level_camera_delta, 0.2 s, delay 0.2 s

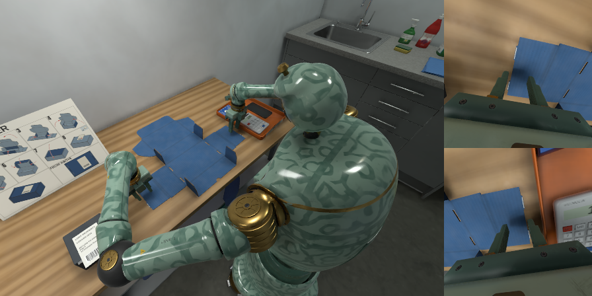R 69 714 784, -8 99 -7, 69 11 71, 40. L -300 717 404, 6 100 6, 70 -9 71, 40. Base. Camera 1551, 1 74 67, 100 -1 0

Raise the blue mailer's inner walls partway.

R500522501500501500500 L498522507500501500500 B500500500
